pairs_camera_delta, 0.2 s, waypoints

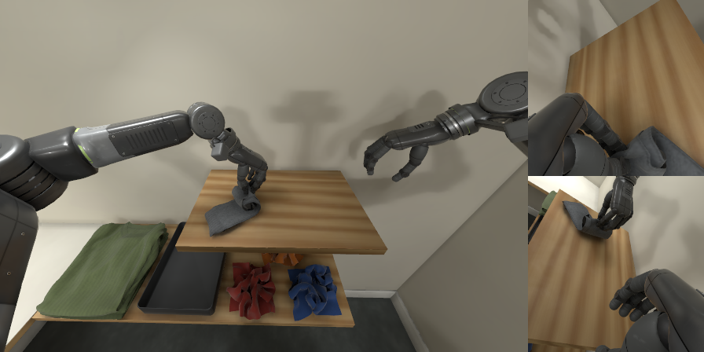R 301 -8 441, -12 78 62, -93 -31 20, 44, tips 15 17 125, 21 77 125, 4 76 126, -12 77 122, -28 79 109. L -34 39 500, -7 82 56, -95 11 -28, 4, tips 13 -31 126, 17 -49 125, 4 -51 126, -13 -48 122, -28 -49 109. Base. Head 0 35. Camera 707, 0 -81 -58

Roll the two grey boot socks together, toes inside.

R: position x=+0 y=+0 z=+0 grip=-1 thumb thumb_x=+0 thumb_y=+0 thumb_z=+0 index index_x=-1 index_y=-1 index_z=+0 middle middle_x=+0 middle_y=+0 middle_z=+0 ring ring_x=+0 ring_y=+0 ring_z=+0 little little_x=+1 little_y=+1 little_z=+0 | L: position x=-8 y=-1 z=-8 rotation rx=+0.9 ry=-0.3 rz=-3.9 grip=-4 thumb thumb_x=+5 thumb_y=-28 thumb_z=-10 index index_x=+2 index_y=+12 index_z=-5 middle middle_x=+0 middle_y=+7 middle_z=-3 ring ring_x=+0 ring_y=+1 ring_z=-1 little little_x=+0 little_y=-1 little_z=+0 | base forward=+0 left=+0 turn_left=+0.0
